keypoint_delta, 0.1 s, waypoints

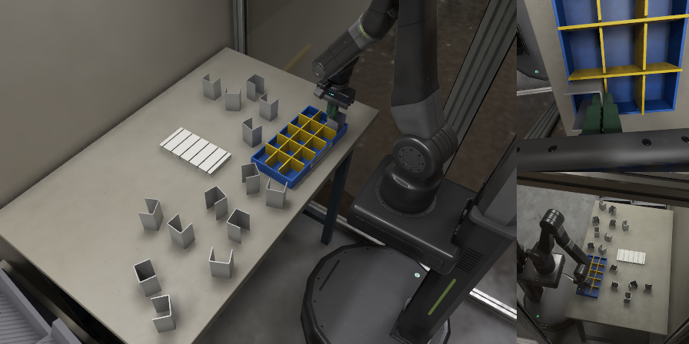R 234 893 1018, 0 100 0, -78 0 62, 2. Base. Camera 960, 0 75 66, 100 0 0

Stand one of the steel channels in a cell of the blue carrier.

R499501500517500487483500515 B500500500
